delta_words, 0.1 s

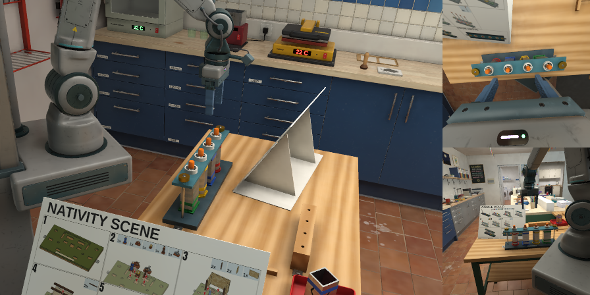R 13 425 1111, 1 100 1, -27 1 -96, 80. Base. Camera 714, 3 45 89, 100 -8 0

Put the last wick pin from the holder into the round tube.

R up 4 near 5 tipaway 0 B500500500
